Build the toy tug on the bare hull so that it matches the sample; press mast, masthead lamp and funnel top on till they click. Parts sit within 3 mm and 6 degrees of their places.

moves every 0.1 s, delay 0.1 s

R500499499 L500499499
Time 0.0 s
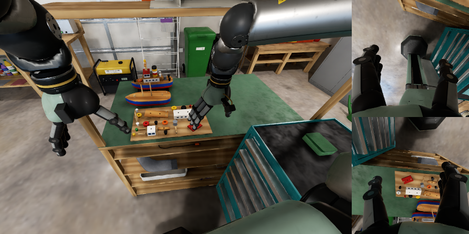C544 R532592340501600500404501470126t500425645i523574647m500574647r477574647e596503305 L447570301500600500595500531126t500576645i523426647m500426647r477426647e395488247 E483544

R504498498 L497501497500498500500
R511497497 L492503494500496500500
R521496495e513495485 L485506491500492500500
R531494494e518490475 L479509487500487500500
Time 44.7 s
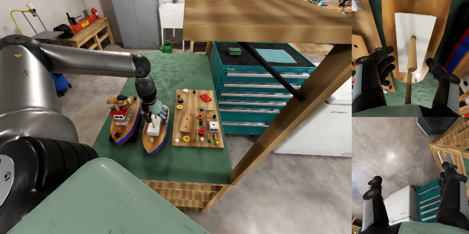C548 R627584243500600500416500554126t500425645i523574647m500574647r477574647e609495171 L472635364505599513400503509071t500545645i523457647m500457647r477457647e403540335 E533548

L505481506499500500500
L515480519497501500500
L527487528496502501500e539482519
L536498530495503502500e552483523
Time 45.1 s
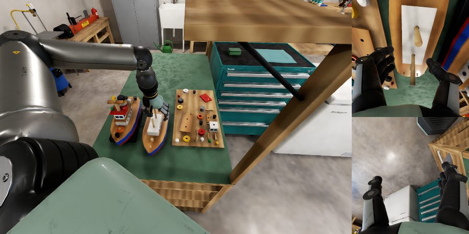C548 R627583243500600500416500554126t500425645i523574647m500574647r477574647e610495171 L476628370505599510401504510071t500545645i523457647m500456647r477456647e411535339 E533548

L542506524494503502500
L545511514493503502500
L545513502494503502500
L546515491495503501500
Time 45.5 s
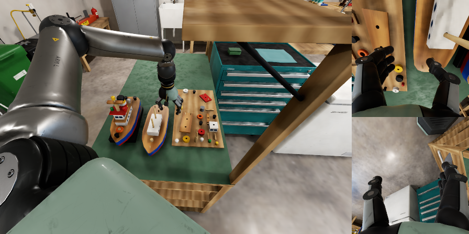C548 R627584243500600500416500554126t500425645i523574647m500574647r477574647e609495170 L491631379501600501401501513071t500545645i523456647m500456647r477456647e430533345 E533548

L540515485496502501500
L531512484497502501500e534507504
L520509487498501500500e523502501
L510507491498500500500e514504501
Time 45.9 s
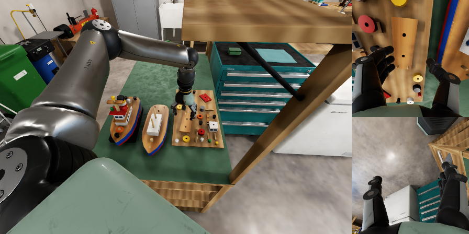C548 R627584242500600500416500554126t500425645i523574647m500574647r477574647e609495170 L509637374499600494401500517071t500545645i523456647m500456647r477456647e449536349 E533548

L504504496e507505501
Le503501500
hold
L499499499
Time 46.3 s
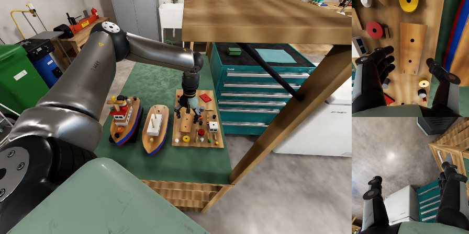C548 R627584242500600500416500554126t500425645i523574647m500574647r477574647e609495170 L512639372499600493401500517071t500545645i523456647m500456647r477456647e452537349 E533548

hold
L499501499
L499504499500501499500
L499507499
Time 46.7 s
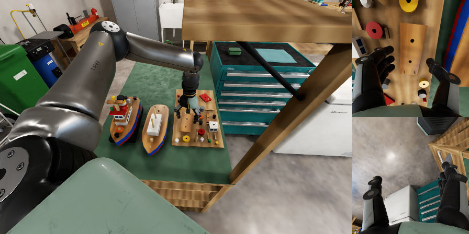C548 R627583242500600500416500554126t500425645i523574647m500574647r477574647e609495170 L512640372499600493401500517071t500545645i523456647m500456647r477456647e452537349 E533548

L498510499500501499500
L498511500
L499510500
L500508499
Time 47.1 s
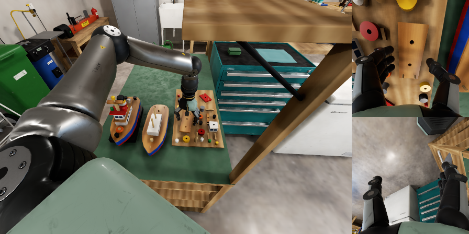C548 R627583242500600500416500554126t500425645i523574647m500574647r477574647e609495170 L512644372500600493402501518071t500545645i523456647m500456647r477456647e452539350 E533548

L499506499
L499503499
hold
hold
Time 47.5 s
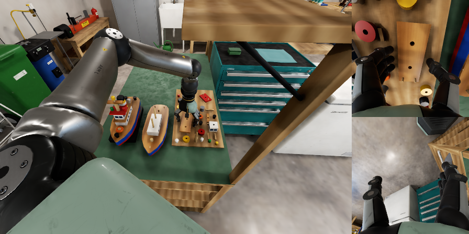C548 R627583242500600500416500554126t500425645i523574647m500574647r477574647e609495170 L512647372500600492402501518071t500545645i523456647m500456647r477456647e452541350 E533548

hold
Lt500497500i500503500m500503500r500503500
L499499500t500495500i500505500m500505500r500505500
hold
L499500500t500495500i500505500m500505500r500505500
Lt500495500i500505500m500505500r500505500
Lt500495500i500505500m500505500r500505500
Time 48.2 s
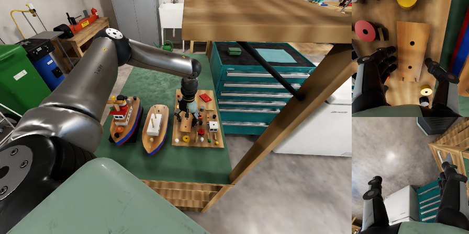C548 R627583242500600500416500554126t500425645i523574647m500574647r477574647e609495170 L512647372500600493402501518061t500541645i523462647m500462647r477462647e453541350 E533548

Lt500495500i500505500m500505500r500505500
Lt500500499i500505500m500505500r500505500
Lt500495499i500503499m500503499r500503499
Lt500481496i500508498m500508498r500508498
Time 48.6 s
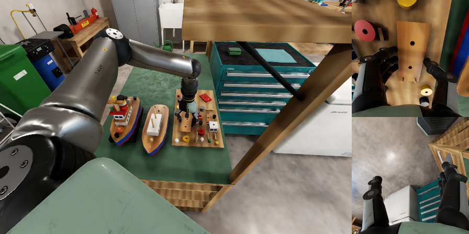C548 R627583242500600500416500554126t500425645i523574647m500574647r477574647e609495170 L512647372500600493402501518055t500539645i523466647m500466647r477466647e453541350 E533548

Lt500469491i500513497m500513497r500513497
Lt500466489i500516497m500516497r500516497
Lt500466489i500518496m500517496r500517496
Lt500467489m500518496r500518496
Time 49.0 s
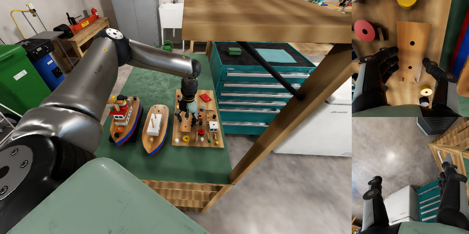C548 R627583242500600500416500554126t500425645i523574647m500574647r477574647e609495170 L512647372500600493402501518052t500536644i523467646m500467646r477467646e453541350 E533548

Lt500472489i500517496m500517496r500517496
Lt500471489
hold
hold
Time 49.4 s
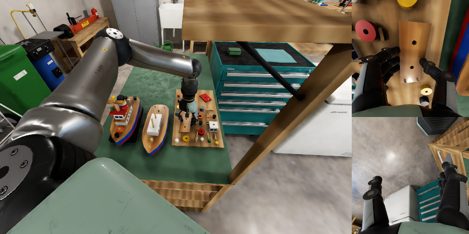C548 R627584243500600500416500554126t500425645i523574647m500574647r477574647e609495170 L512646372500600493402501518041t500530644i523471646m500471646r477471646e453541350 E533548

hold
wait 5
L498492500
L497483499
L493470498501500499500
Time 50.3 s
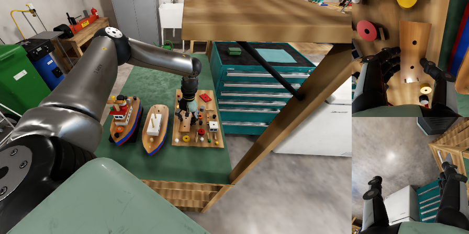C548 R627584242500600500416500554126t500425645i523574647m500574647r477574647e609495170 L512644372500600493402501518041t500530644i523472646m500471646r477471646e452540350 E533548

L487461496
L480457494501499500500e476477494
L473458492501498500500e471477492
L468462492501498500500
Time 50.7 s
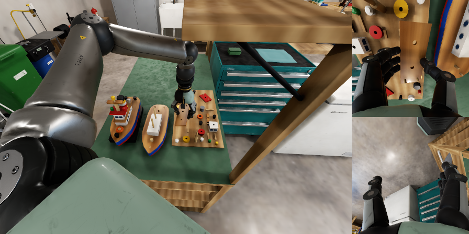C548 R627584242500600500416500554126t500425645i523574647m500574647r477574647e609495170 L504626370501600495401502517041t500530644i523472646m500472646r477471646e439530347 E533548

L465465492502497500500e466480487
L462467491502497501500e465479484
L460470489501497501500e464488484
L458474488502497501500e462492482
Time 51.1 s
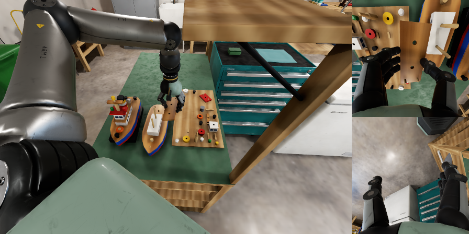C548 R627584242500600500416500554126t500425645i523574647m500574647r477574647e609495170 L491613366501600497401501514041t500531644i523472646m500472646r477471646e427523342 E533548

L458480489502497501500e463494481
L464489490501498500500e469501484
L472498492501498500500
L484504496
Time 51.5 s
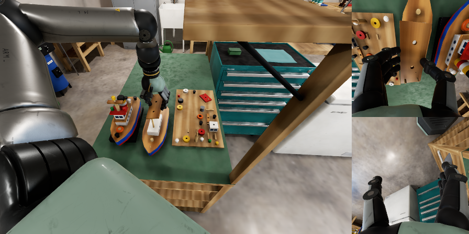C548 R627583243500600500416500554126t500425645i523574647m500574647r477574647e610495171 L473606362502600500400501509041t500531644i523472646m500472646r477471646e407523333 E533548

L493506498
L498504499500500501500
hold
Lt500469488i500515497m500515497r500515497
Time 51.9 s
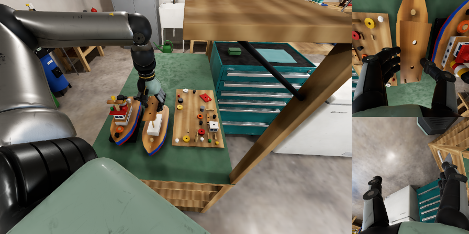C548 R627583243500600500416500554126t500425645i523574647m500574647r477574647e609495170 L471608361501600500400501509042t500531644i523472646m500472646r477471646e406525332 E533548

hold
hold
L501501498499500500500
L502504498497500501500
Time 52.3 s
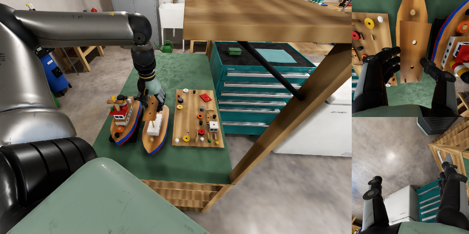C548 R627583243500600500416500554126t500425645i523574647m500574647r477574647e609495171 L472608361501600500400500509042t500531644i523471646m500471646r477471646e406525332 E533548

L502504498497501501500
L502504497497501500500
L502504497497501500500
L501504498497500500500
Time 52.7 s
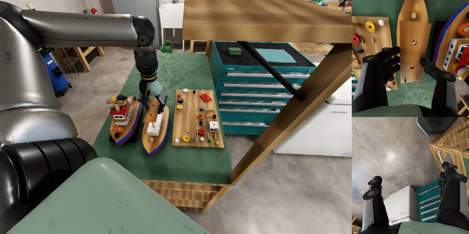C548 R627583243500600500416500554126t500425645i523574647m500574647r477574647e609495170 L472610360500600495401500510042t500531644i523471646m500471646r477471646e408525334 E533548

L500504498
L500505498500500500500
L499505499
L499505499
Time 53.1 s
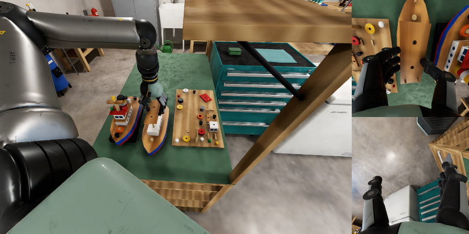C548 R627583243500600500416500554126t500425645i523574647m500574647r477574647e609495171 L473613360499600494401500510042t500531644i523471646m500471646r477471646e409525335 E533548

L500499499
hold
hold
hold
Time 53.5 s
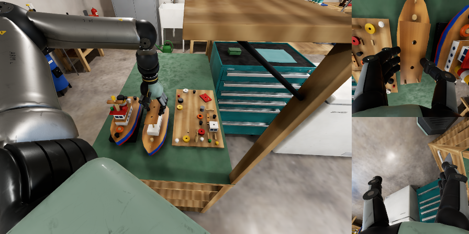C548 R627583243500600500416500554126t500425645i523574647m500574647r477574647e609495170 L473613360499600494401500510042t500531644i523471647m500471646r477471646e409525335 E533548

hold
L499499499
L499498500
L499497500499500502500
L500497500499500505500
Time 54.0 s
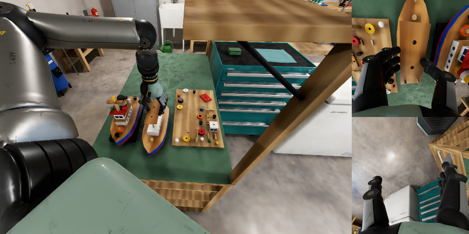C548 R627583243500600500416500554126t500425645i523574647m500574647r477574647e609495170 L473612360499600494401500510042t500531644i523471647m500471646r477471646e409525335 E533548

L501497500498499508500
L501498501498499509500e529483507
L501499501498499509500
L500499500499499507500e525486504
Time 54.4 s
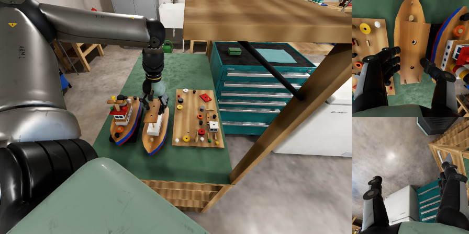C548 R627583243500600500416500554126t500425645i523574647m500574647r477574647e609495170 L473612361489599491401490509042t500531644i523471647m500471646r477471646e418520337 E533548

L499499500499500505500
L499499500499500503500e515491501
hold
hold
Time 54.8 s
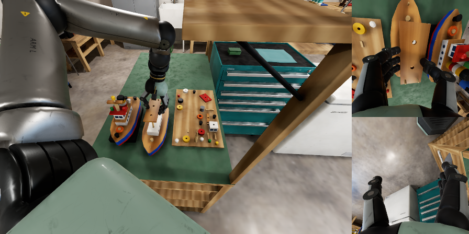C548 R627583243500600500416500554126t500425645i523574647m500574647r477574647e609495170 L473612361481598489402482509042t500531644i523471647m500471646r477471646e426515338 E533548

hold
hold
L500500500501501501500
L500501500
L499503499
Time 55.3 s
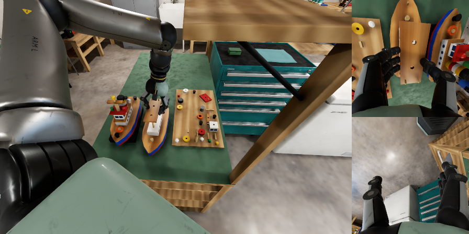C548 R627583243500600500416500554126t500425645i523574647m500574647r477574647e609495170 L473612361480597489402481510042t500531644i523471647m500471646r477471646e427515338 E533548

L499505499
L499505499
L499505499
L499505499
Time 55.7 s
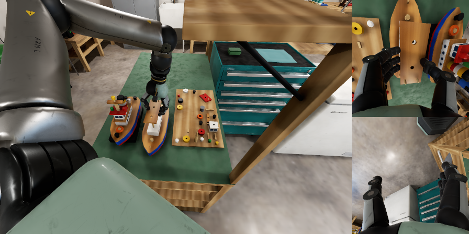C548 R627583243500600500416500554126t500425645i523574647m500574647r477574647e609495170 L473614361480597489402481510042t500531644i523471647m500471646r477471646e427516339 E533548

L499505499
L499505499
L499505499
L500505499
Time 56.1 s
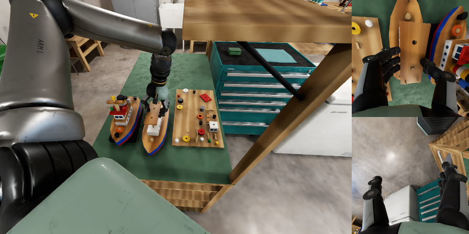C548 R627583243500600500416500554126t500425645i523574647m500574647r477574647e609495170 L473617361480597489402481510042t500531644i523471647m500471646r477471646e427517339 E533548

L500505499
L499505499
L499505499t500468487i500516496
L499504499
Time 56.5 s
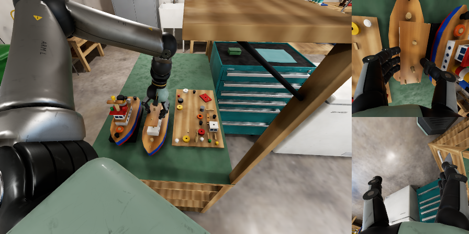C548 R627583243500600500416500554126t500425645i523574647m500574647r477574647e609495170 L473619361480597489402481510042t500531644i523471647m500471646r477471646e428518340 E533548

L499504499
L499505499
L500505499
L500505499
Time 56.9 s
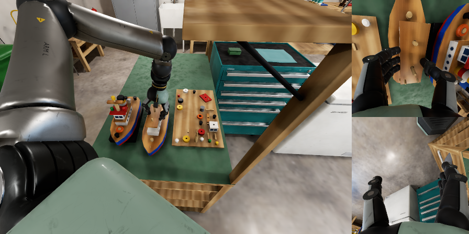C548 R627583243500600500416500554126t500425645i523574647m500574647r477574647e609495170 L473622361480597489402481510042t500531644i523471647m500471646r477471646e428520341 E533548

L499505499
L499505499
L499505499
L500505499
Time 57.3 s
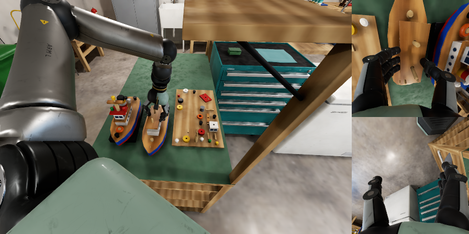C548 R627583243500600500416500554126t500425645i523574647m500574647r477574647e609495170 L473624361480597489402481510042t500531644i523471647m500471646r477471646e428521341 E533548

L500505499
L499504499
L499504499
L499505499
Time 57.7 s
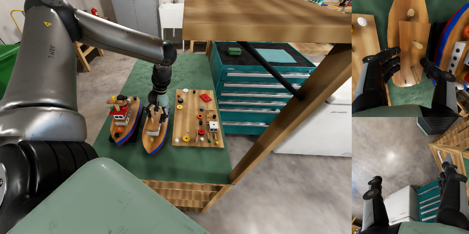C548 R627583243500600500416500554126t500425645i523574647m500574647r477574647e609495170 L473627361480597489402481510042t500531644i523471647m500471646r477471646e429522342 E533548

L499505499
L500505499
L500505499
L499505499
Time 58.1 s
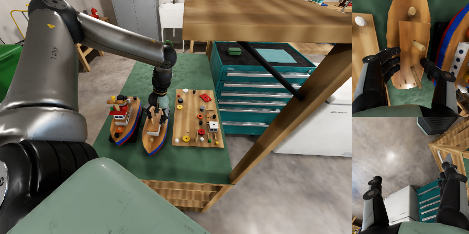C548 R627583242500600500416500554126t500425645i523574647m500574647r477574647e609495170 L473629361480597489402481510042t500531644i523471647m500471646r477471646e429523343 E533548

L499505499
L499505499e504500501
hold
L500500499
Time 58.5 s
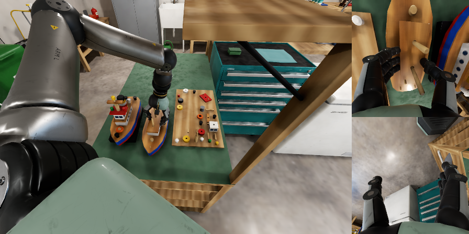C548 R627583243500600500416500554126t500425645i523574647m500574647r477574647e609495170 L473631361480597490402480510042t500531644i523471647m500471646r477471646e430524343 E533548

L499499499
hold
hold
hold
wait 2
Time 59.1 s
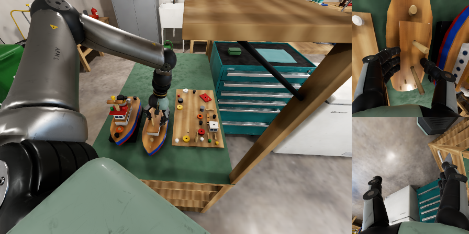C548 R627583242500600500416500554126t500425645i523574647m500574647r477574647e609495170 L473631361480597490402481510042t500531644i523471647m500471646r477471646e430524343 E533548

L500500499t500483495i500508498m500508499r500508499
Lt500501500i500501500m500501500r500501500
Li500499500m500499500r500499500
Lt500501500
Li500498500m500498500r500499500
Lt500501500r500498500
Lt500506500i500495500m500495500r500495500
Lt500511500i500491500m500492500r500491500
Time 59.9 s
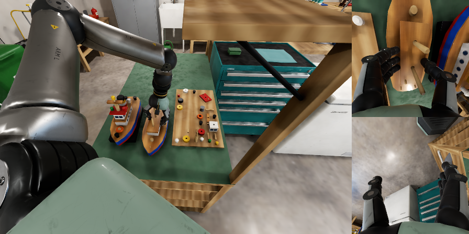C548 R627583243500600500416500554126t500425645i523574647m500574647r477574647e609495170 L473631361480597489402481510045t500532644i523469647m500469646r477469646e430524343 E533548

Lt500516500i500489500m500489500r500489500
Lt500516500
L499499500t500508500i500495500
Lt500500501
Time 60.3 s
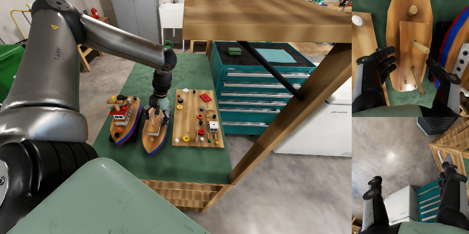C548 R627583243500600500416500554126t500425645i523574647m500574647r477574647e609495170 L473631361480597489402481510072t500548644i523458647m500458646r477458646e430524343 E533548

hold
hold
Lt500498500
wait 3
L499495499
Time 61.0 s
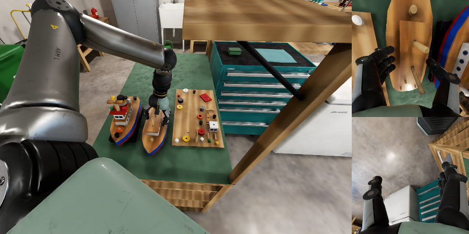C548 R627583243500600500416500554126t500425645i523574647m500574647r477574647e609495170 L473631361480597489402481510069t500545645i523458647m500458646r477458646e430524343 E533548

L499488499
L500482499
L500477499
L499478499
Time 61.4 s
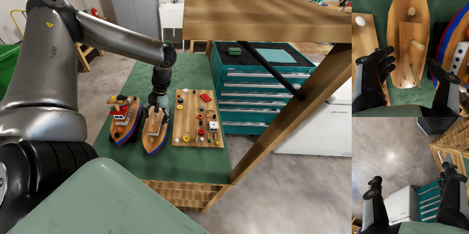C548 R627583242500600500416500554126t500425645i523574647m500574647r477574647e609495170 L473627361480597489402481510069t500545645i523457647m500458646r477458646e429522342 E533548

L499485499
L499493499
hold
L500499499
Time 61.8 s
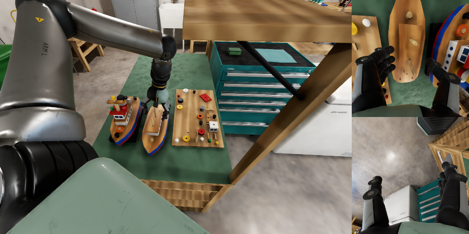C548 R627583243500600500416500554126t500425645i523574647m500574647r477574647e609495170 L473620361480597490402481510069t500545645i523457647m500458646r477458646e427519341 E533548

hold
L499499499
Lt500502501i500496500m500498501r500496501
Lt500509502i500486500m500490502r500484501
Lt500519502i500461495m500479502r500464497
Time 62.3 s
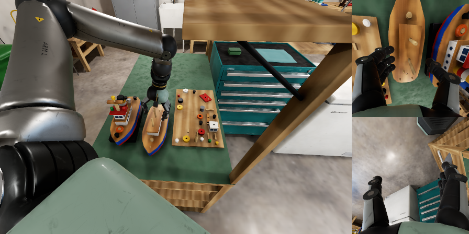C548 R627583243500600500416500554126t500425645i523574647m500574647r477574647e609495170 L473620361480597489402481510072t500546645i523456647m500456647r477455647e428519341 E533548

Lt500527500i500451487m500474500r500453488
Lt500520499i500461486m500478498r500458483
Li500476486r500476487
Lt500507498i500488492r500487491
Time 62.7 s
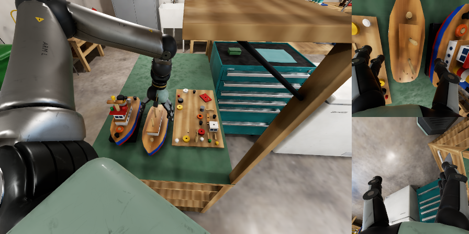C548 R627583243500600500416500554126t500425645i523574647m500574647r477574647e609495170 L473620361480597489402481510120t500568647i523410638m500431648r477410639e428519341 E533548

Li500493495
hold
L502497501500501500500t500496499m500504500
L507492504501504499500t500491500m500507500
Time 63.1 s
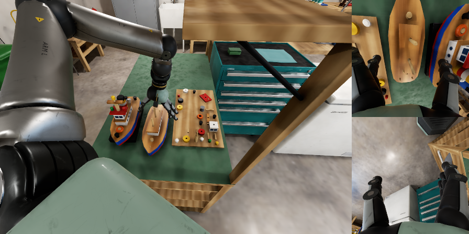C548 R627583243500600500416500554126t500425645i523574647m500574647r477574647e609495170 L473620361480597489402481510126t500575645i523397629m500426647r477399630e428519341 E533548

L515490508502508498500t500488500m500510500
L523492512502512497500t500490500m500510500
L528495514503515497500t500492500m500510500
L529499513503516497500t500494500m500511500e523494502
